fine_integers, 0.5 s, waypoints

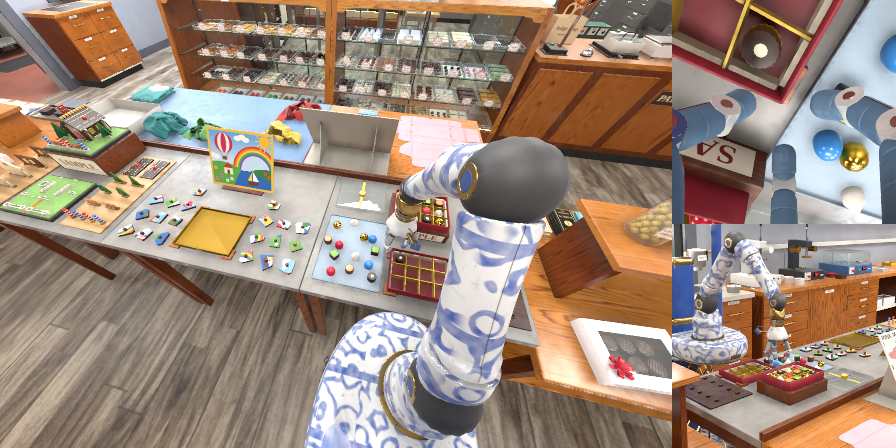R 462 70 63, 0 0 -100, 4 100 0, 41, tips 0 -29 147, 24 14 146, -25 14 147. Base. Camera 12 168 714, 59 14 -80, 23 -97 0
46154,7031,6313,-698,-31395,37,4123,0,-2921,14695,2437,1398,14628,-2469,1433,14662,0,0,0

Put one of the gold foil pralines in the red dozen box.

48186,12819,6218,-10988,-29451,-49,4256,0,-2915,14691,2470,1405,14626,-2503,1464,14660,20,-4,5
